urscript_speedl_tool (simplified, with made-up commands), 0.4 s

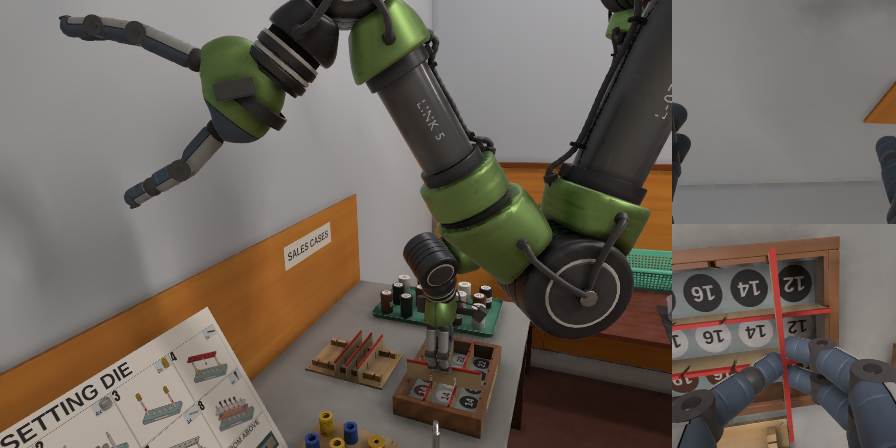R 176 507 746, -1 99 -11, -46 -10 -88, 0, tips 0 -8 145, 12 7 146, -12 7 146. L -199 4 408, -99 13 -3, 13 99 0, 126, tips 0 75 145, 12 -74 147, -12 -74 147. Base. Camera 604, -2 28 96, 100 6 0

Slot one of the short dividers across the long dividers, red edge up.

right: speedl(in_tool([-0.005, -0.004, 0.022, 0.00, -0.02, 0.00]), a=5)
right: rq_move(255)
right: set_thumb([0.000, 0.000, 0.000])
right: set_index([0.000, 0.000, 0.000])
right: set_middle([0.000, 0.000, 0.000])
left: speedl(in_tool([0.000, 0.000, 0.000, 0.00, 0.00, 0.00]), a=5)
left: rq_move(0)
left: set_thumb([0.000, 0.000, 0.000])
left: set_index([0.000, 0.000, 0.000])
left: set_middle([0.000, 0.000, 0.000])
set_base([0.000, 0.000, 0.000])
